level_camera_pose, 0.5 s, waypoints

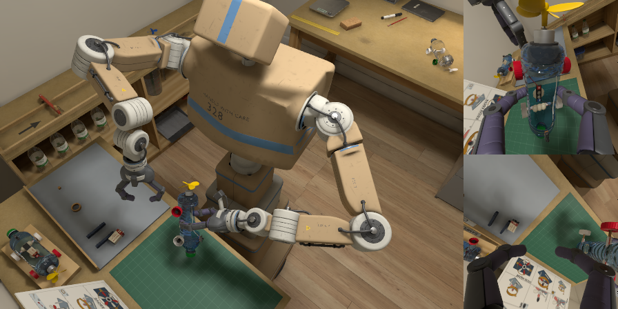R -268 910 524, -5 98 -19, 100 4 -4, 42, tips 0 -30 130, 0 29 131. L -128 940 481, -85 45 28, 49 48 73, 45, tips 0 33 146, 0 -28 146. Base. Camera 1087, 0 79 61, 100 0 0
R433728381495598481600504496042t500500500i500500500 L468735370415545528549548573045t500500500i500500500 B500500500

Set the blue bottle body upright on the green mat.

R418748378485596475592503460042t500500501i500501500 L474738361432573507573568501030t500483496i500523493
